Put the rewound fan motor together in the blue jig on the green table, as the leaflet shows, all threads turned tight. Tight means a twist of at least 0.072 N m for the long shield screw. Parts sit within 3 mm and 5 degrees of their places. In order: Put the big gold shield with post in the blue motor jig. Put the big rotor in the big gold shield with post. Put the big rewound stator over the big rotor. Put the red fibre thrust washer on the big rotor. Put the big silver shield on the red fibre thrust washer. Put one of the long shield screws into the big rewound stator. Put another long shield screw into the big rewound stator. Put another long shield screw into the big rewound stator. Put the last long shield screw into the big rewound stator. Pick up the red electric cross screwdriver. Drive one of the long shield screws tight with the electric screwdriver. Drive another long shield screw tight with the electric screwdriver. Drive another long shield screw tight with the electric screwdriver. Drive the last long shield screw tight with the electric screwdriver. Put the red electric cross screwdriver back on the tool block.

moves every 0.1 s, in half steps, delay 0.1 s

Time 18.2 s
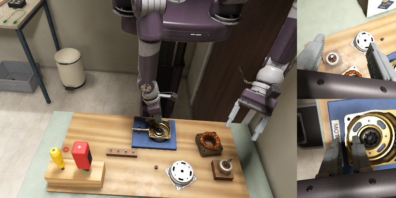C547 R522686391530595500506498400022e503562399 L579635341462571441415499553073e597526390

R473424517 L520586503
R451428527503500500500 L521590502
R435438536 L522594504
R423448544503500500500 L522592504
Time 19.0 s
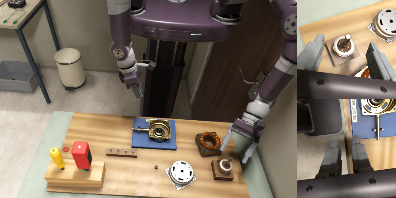C547 R500660403530595500505499400022e483535407 L587672341462571441415499553073e607561382

R471486521504500502500 L504528502
R487494509
hold
hold
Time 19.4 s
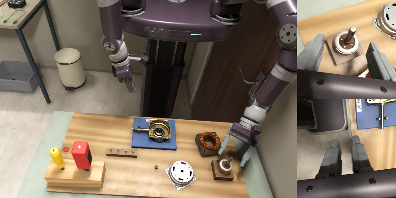C547 R493656407530595502505500400022e476531409 L588679342463572441415499553073e607568382

hold
L490506492
R500498503 L481518484
L483526483
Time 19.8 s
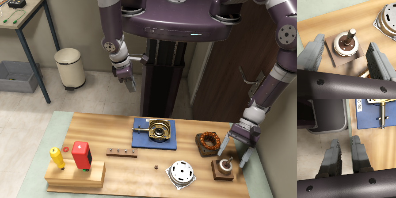C547 R493656407530595502505500400022e476531409 L587680340463572441415499553073e606569381

L488530486
L491530491
L494528495
L497516500
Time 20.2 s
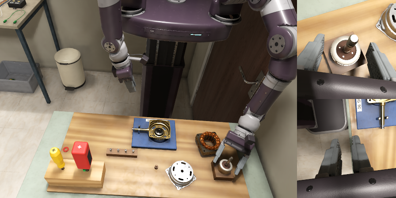C547 R493656407530595502505501400022e476531409 L584687337463572441415499553073e603576380

hold
hold
L498498501500500500460
L498498501500500500460
L501498502500500500460
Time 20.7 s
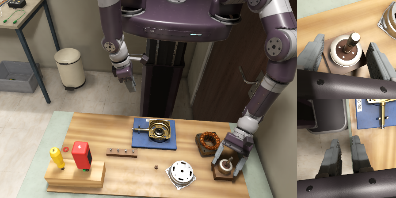C547 R493656407530595502505500400022e476531409 L584689337463572441415499553073e603578380

L501498502500500500460
L500498503500500500490
L500498503500500500490
L500498503500500500490
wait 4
L500476503
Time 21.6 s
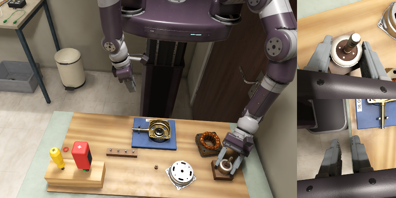C547 R493656407530595502505501400022e476531409 L584689337463572441415500553048e603578380

L500450503
L498428501
L497414502500502500500
L487410509500506500500
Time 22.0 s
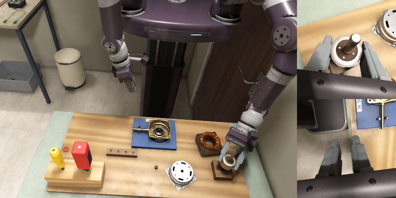C547 R493656406530595502505501400022e476531409 L584678337463572441415499553048e603569380

L471418518498510501500
L447436532498518501500
L426456547498526501500
L413476556498532501500
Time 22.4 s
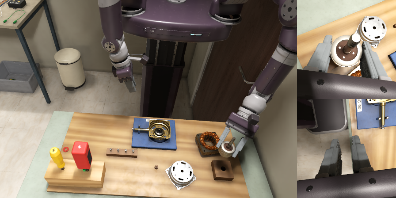C547 R493656407530595502505501400022e476531409 L576663342458572445421500561048e600552381

L406490561500534503500e455494492
L406496564500534503500
L406498564498534501500
L407498565500534500500
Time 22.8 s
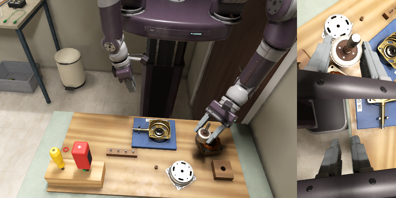C547 R493656407530595502505501400022e476531409 L556661355445572457438499578048e589550380

L407496565500534503500
L408496567500534503500
L411500565498534501500
L416512561498532501500
